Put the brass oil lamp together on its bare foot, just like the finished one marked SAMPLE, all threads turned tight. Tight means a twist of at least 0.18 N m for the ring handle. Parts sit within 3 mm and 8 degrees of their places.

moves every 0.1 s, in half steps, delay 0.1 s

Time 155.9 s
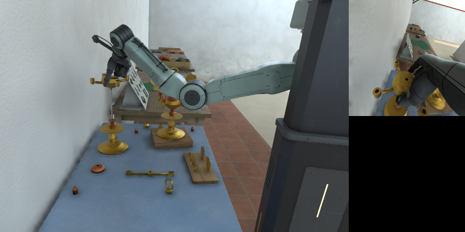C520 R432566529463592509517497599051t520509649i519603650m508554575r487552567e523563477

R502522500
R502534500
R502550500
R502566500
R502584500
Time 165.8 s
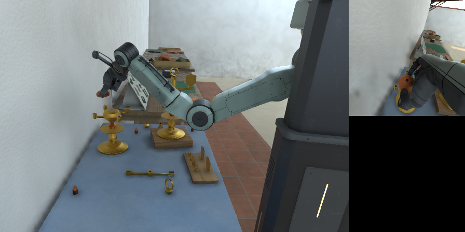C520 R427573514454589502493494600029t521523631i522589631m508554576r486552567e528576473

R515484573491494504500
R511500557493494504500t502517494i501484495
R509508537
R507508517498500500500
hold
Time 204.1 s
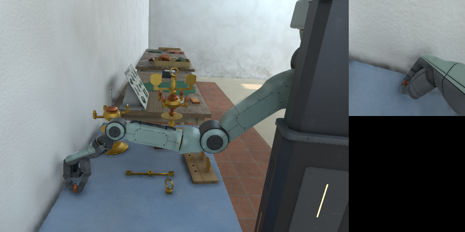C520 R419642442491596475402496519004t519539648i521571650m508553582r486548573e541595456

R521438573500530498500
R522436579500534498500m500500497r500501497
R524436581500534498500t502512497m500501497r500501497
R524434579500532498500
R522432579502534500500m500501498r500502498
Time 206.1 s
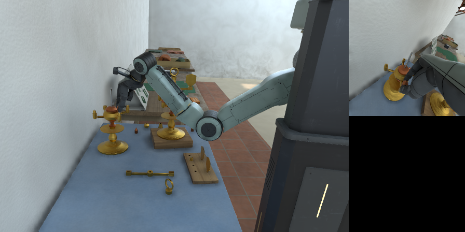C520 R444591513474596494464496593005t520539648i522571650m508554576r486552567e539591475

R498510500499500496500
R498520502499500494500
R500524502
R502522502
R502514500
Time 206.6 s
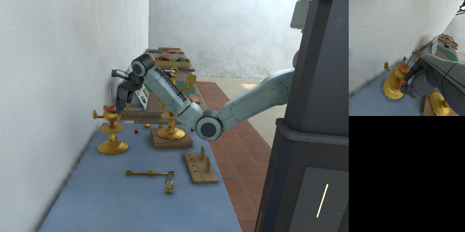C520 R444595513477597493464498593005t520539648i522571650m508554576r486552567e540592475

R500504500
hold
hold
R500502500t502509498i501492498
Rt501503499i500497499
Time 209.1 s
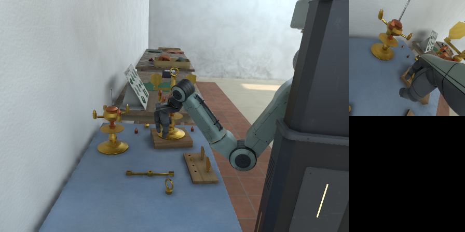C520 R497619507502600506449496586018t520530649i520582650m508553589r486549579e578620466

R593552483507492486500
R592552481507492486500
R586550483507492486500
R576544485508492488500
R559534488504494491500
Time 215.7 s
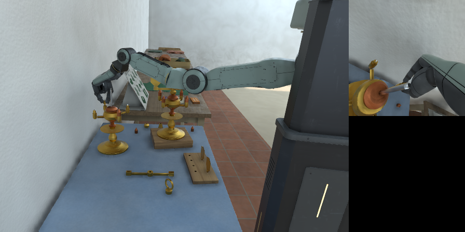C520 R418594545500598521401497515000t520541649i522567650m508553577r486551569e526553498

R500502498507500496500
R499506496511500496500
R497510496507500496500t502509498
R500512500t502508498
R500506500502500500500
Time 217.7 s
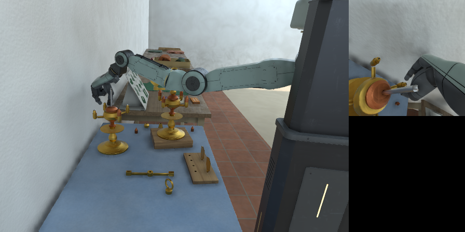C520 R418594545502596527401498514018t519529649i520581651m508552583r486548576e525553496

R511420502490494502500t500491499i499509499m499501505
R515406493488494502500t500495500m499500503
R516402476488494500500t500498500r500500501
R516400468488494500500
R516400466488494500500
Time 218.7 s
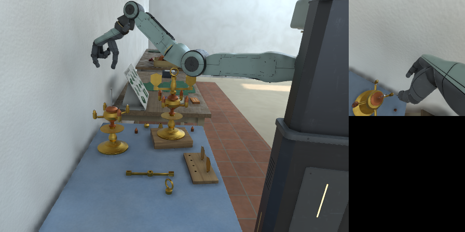C520 R426544531497600506400497502031t519522649i520590650m508552589r486548579e523533501

R509450484494496499500
R505476493
hold
hold
hold
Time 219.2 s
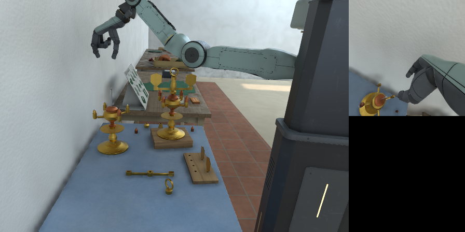C520 R427537529498600504400498500031t519522649i520590650m508552589r486548579e523528501

B506500498
B515500493
R501500506498500500500 B525500488
R502502510 B535499483
B544499480
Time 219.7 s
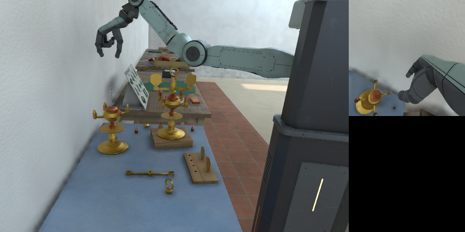C520 R431537544498600504400498503031t519522649i520590650m508552589r486548579e526528514

B550499479
R502500502 B555499477
B558498474
B558498474
B556499477
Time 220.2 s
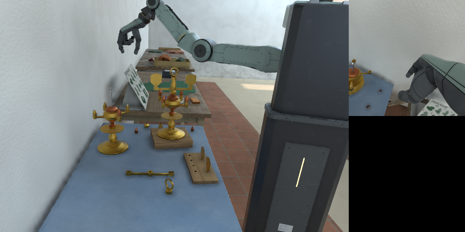C520 R446537591498600503401498512031t519522649i520590650m508552589r486548579e539528552

R500498498 B553499479
B547499479
B540499483
R501498496 B531499487
R499498494 B522500491
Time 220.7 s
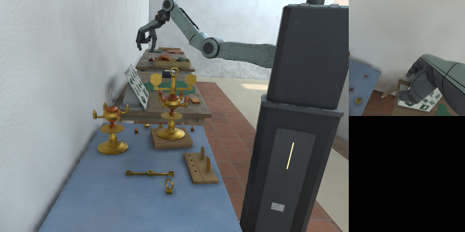C520 R462537627498600503402498519031t519522649i520590650m508552589r486548579e551528581

B511500497
B505500501
B508500507
B516500514
B525500521
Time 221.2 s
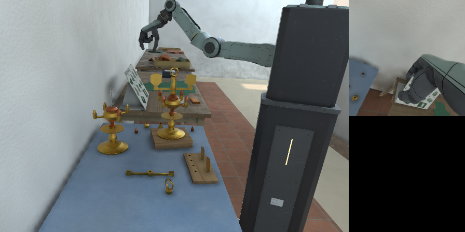C520 R461537629498600504402497518031t519522649i520590650m508552589r486548579e551528586

R504502507 B532501527
B539501533
R497500496 B545501537
B551502541
R500500502500498500500 B555502546
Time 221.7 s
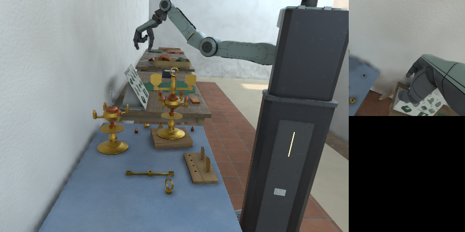C520 R452537629498600503400498505031t519522649i520590650m508552589r486548579e547528597

B558502547
B561503549
B562503551
B561503549
B559503548
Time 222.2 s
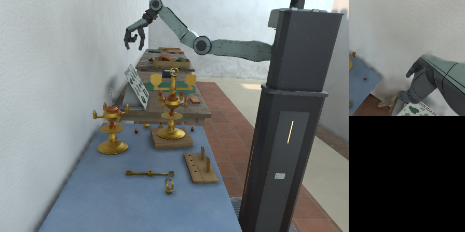C520 R439537626497600503401498485031t519522649i520590650m508552589r486548579e538528612

B557502546
R500500498 B554502542
B549502540
B543502535
B536501529
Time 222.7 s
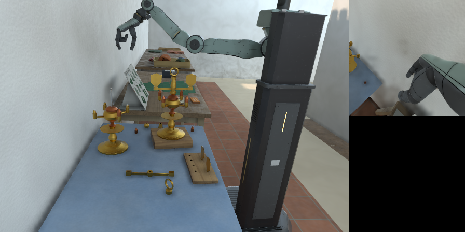C520 R428537622497600502405498469031t519522649i520590650m508552589r486548579e528528624

B529501523
R502498500 B522501517
R502498502 B513501510
B505500504
hold
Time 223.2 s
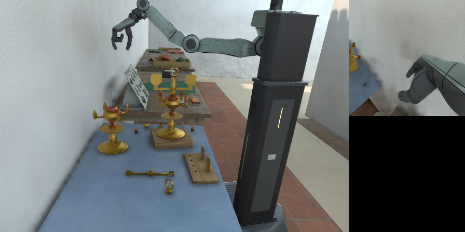C520 R424537621497600502407498464031t519522649i520590650m508552589r486548579e524528629

hold
hold
hold
hold
hold
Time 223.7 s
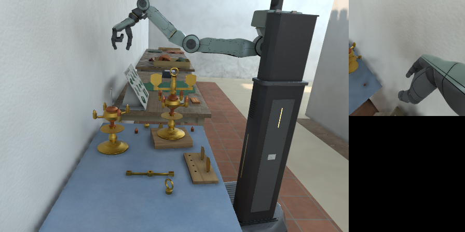C520 R424537621497600502407498464031t519522649i520590650m508552589r486548579e524528628

hold
R507518496498498498500
R515542495496496499500
R525568491491496498500
R530584486489494496500
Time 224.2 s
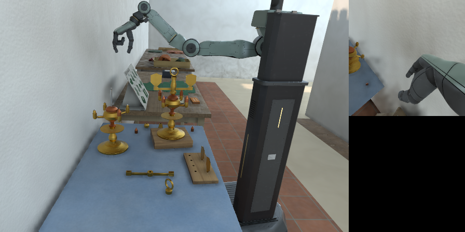C520 R427545619497600499408497462031t519522649i520590650m508552589r486548579e525539629

R534594485489492494500
R536596485489492494500
R536596485489492494500
R535596483488492492500
R533596483488494492500
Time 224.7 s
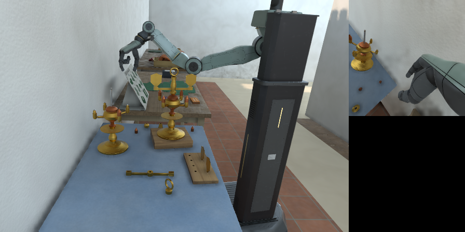C520 R437572614502599488410497456031t519522649i520590650m508552589r486548579e532564630

R534594485489494494500
R534596485489492494500
R534596485488492492500
R536596485488492492500
R534594485489492494500
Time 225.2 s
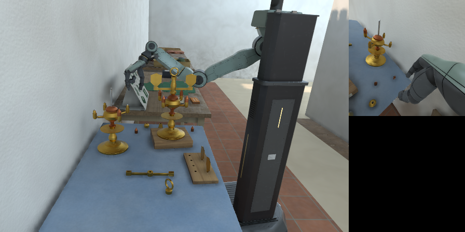C520 R447598609509597478413497450031t519522649i520590650m508552589r486548579e542582631

R534596485489494494500
R534596485489494494500
R535596483489492494500
R533592483491492494500
R530584486491494494500
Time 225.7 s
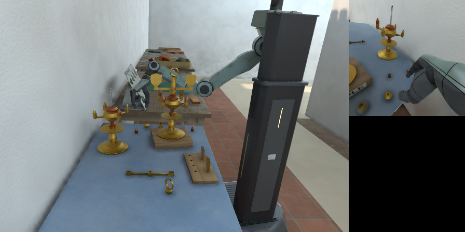C520 R456625604517594469417497444031t519522649i520590650m508552589r486548579e552594630

R526572489493496493500
R521556492495496495500
R513538495496496499500
R507520496
hold
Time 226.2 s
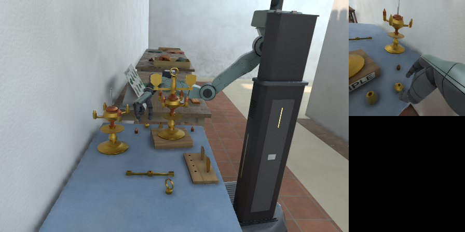C520 R461638602521591465419497441031t519522649i520590650m508552589r486548579e556598630

hold
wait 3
R500498502
hold
hold
hold
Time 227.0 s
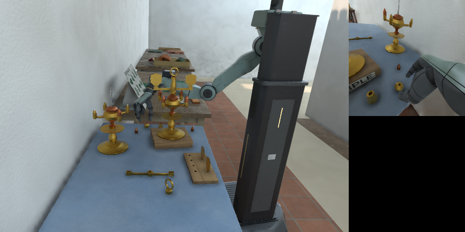C520 R461638602521591465419497442031t519522649i520590650m508552589r486548579e556598630

R507512493t500505500i500498501
R511524484t500506500i500496501
R513528483t500506500i500495500
R511528485t500505500i500493500
R508522490t500504500i501493500
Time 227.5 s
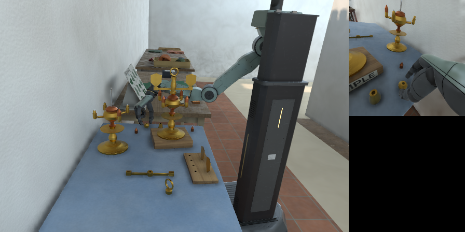C520 R464644599521591465419497442022t520528649i520586650m508552589r486548579e558601629

R503514495t500504500i501494500
Rt500505500i501493500
R502502500500500498500t500505500i500493500
Rt500501500i500498500
R500500500500500500500t500506498i500493498m500500499r500500499
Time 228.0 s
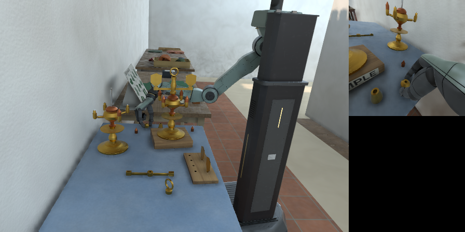C520 R464645598522591465419497442015t519532649i521580651m508552589r486548579e559601628

Rt501512497i502488496m500500496r500500497
Rt501516496i502484495r500500496
Rm500500496
Rt501517496i502485496m500500496r500500497
R500496500t502517496r500500497
R500484498m500500496r500501497
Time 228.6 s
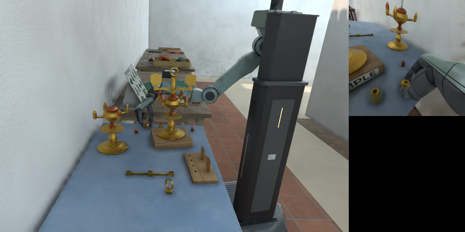C520 R464645598522591465419497442014t519533649i521578650m508553583r486548575e559601628

R496468493m500500496r500501497
R486446472500504500500r500501497
R474428452500506500500m500500497r500501497
R468420441500508500500
R467420437500508500500m500501498r500501498
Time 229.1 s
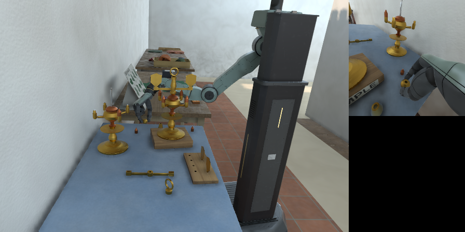C520 R460632591520591465417497444013t519533649i521578650m508553578r486550570e555598624

R467418435500508502500
R467418437500508502500m500501499r500501498
R467418435498508502500
R465418436498508502500
R467418435500508502500
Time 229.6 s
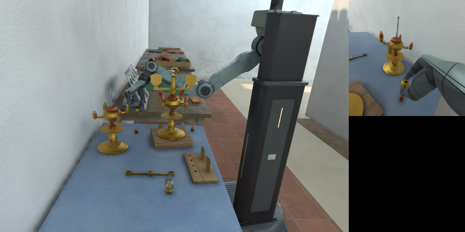C520 R451610573517591463413496451014t519533649i521578650m508554576r486551567e545587615

R467418437500510502500
R467418437500510500500
R467418435500508500500
R467416435498508502500
R465416438498510502500
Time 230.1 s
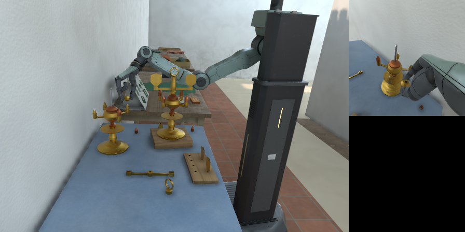C520 R441588555514592462409497458014t519533649i521578650m508554576r486551567e536570604

R467418437498508500500
R469420437500508500500
R473438438
R480458439500504502500
R485480448
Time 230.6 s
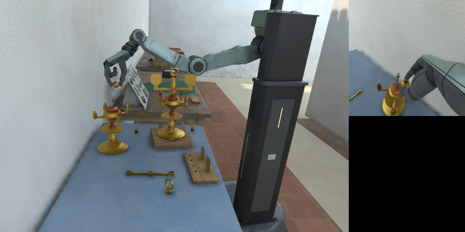C520 R432568537512591461407497464014t519533649i521578650m508554576r486551567e530548594

R492494461500502500500
R498500478
hold
hold
hold
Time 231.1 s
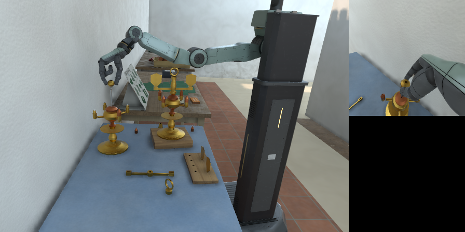C520 R431567530512591461406497465014t519533649i521578650m508554576r486551567e529543591

hold
hold
R498506500
R498512500502500498500
R498514500
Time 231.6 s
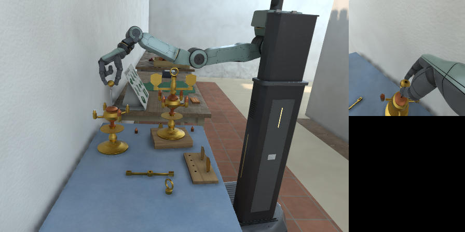C520 R431568530512591461406497465014t519533649i521578650m508554576r486551567e529542591

R498512500
R500518502
R500526502
R500538500
R500550500
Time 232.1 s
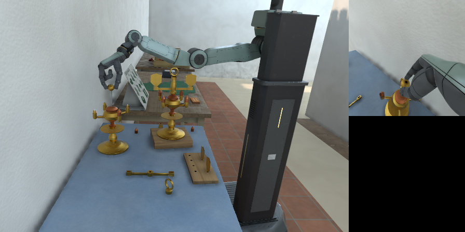C520 R430574530513591462406498465014t519533649i521578650m508554576r486551567e530545591

R500564500
R500568500
R500556500
R500532500
R500514502
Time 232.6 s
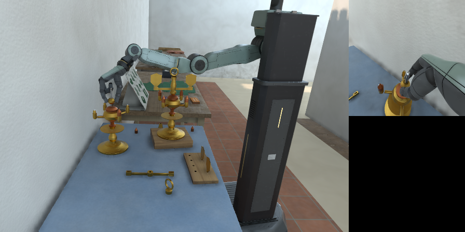C520 R430590530513591462406499465014t519533649i521578650m508554576r486551567e531552591

hold
R500498500
hold
R500500500t502513497i501489497
Rt501504499i501496499
R500502500t500499500i500501500
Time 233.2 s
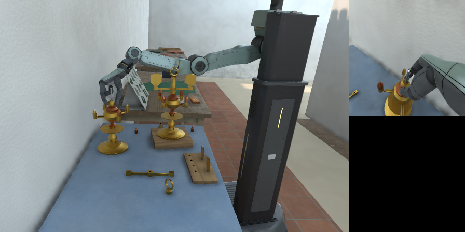C520 R430591530513591462406498465015t520532649i520578650m508554576r486551567e532552591

hold
Ri500501500
Rt500499500i500501500
R501500504t500497500i500503500
R500500520500504500500t500494500i499506500m500499504r500499504
R502500538500510500500t500492500i499508500m500499508r500497507
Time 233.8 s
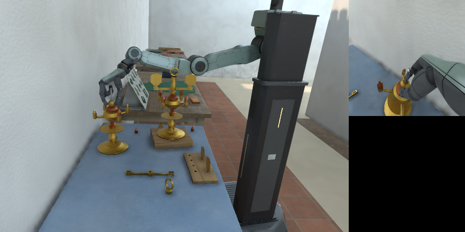C520 R430591532512592462406498466021t519528649i520583650m508553577r486551568e532554592

R508500551498512498500t500495500m500498509r500498509
R515500556498514498500m500500507r500499507
R520504559498516500500m500500505r500500505
R522520569496520501500
R520538578496524499500t500501500m500500503r500500502
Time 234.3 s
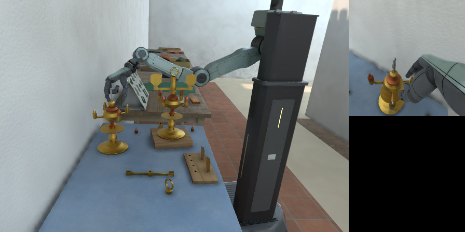C520 R434592548505591458402497481029t519523649i520589650m508552588r486549578e538574600

R507558576496526499500
R493570569496526499500
R487576566496528499500
R487574566496528501500
R487574566498528500500
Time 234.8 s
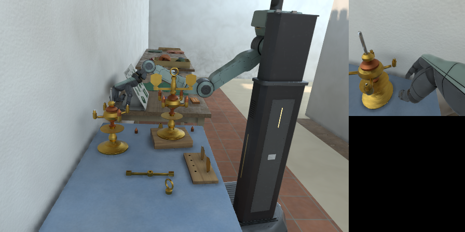C520 R432611567494589454400497507028t519524649i520589650m508552589r486549579e547589608

R487572566498528500500
R485574566496528501500
R484572564496528503500
R487564558498526502500
R489554549498522500500
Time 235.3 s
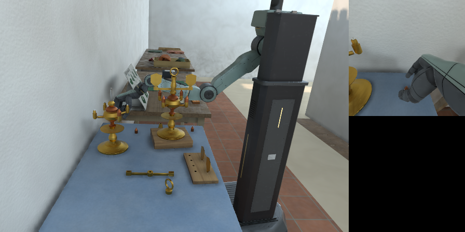C520 R427630585482587454406497533028t519524649i520589650m508552589r486549579e553596613

R491540536498516500500
R493528526500512502500
R497514515
hold
R502500500
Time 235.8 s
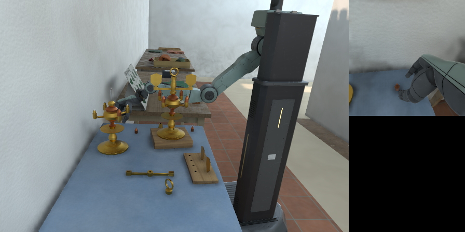C520 R426637591477586455409497541028t519524649i520589650m508552589r486549579e554597614

hold
hold
hold
R493514487t500505500i500495500
R489528474t500506500i500493500
R488534470t500506500
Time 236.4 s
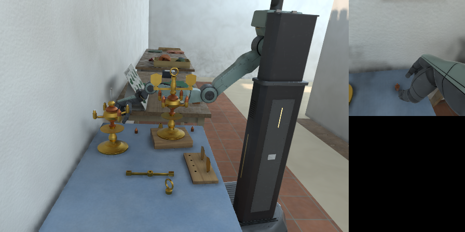C520 R425639589477586455409497541024t519526649i520587650m508552589r486549579e552596613

R489532474t500505500i501493500
R495526485500502500500t500505500i501493500
R499514494t500505500i501493500
R500506498t500505500i501493500
Rt500505500i501493500
